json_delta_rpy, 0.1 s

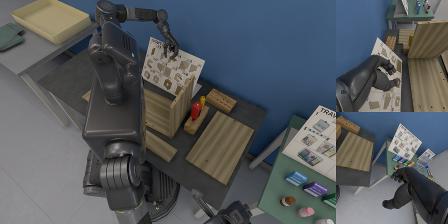R 337 -337 333, 1 0 -100, 90 43 1, 74, tips 15 2 124, 21 91 125, 4 91 125, -12 92 122, -28 94 108. L 205 536 279, -28 -40 -87, -95 22 20, 18, tips 15 -31 124, 24 -63 125, 7 -63 125, -10 -40 66, -21 -39 59. Base. Camera 136 -400 1050, 4 56 -83, 100 -7 0

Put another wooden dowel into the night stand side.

{"left": {"position": {"x": 20.7, "y": -11.5, "z": 2.8}, "rotation": {"roll": 1.6, "pitch": 1.7, "yaw": 2.0}, "grip": 0.19}}
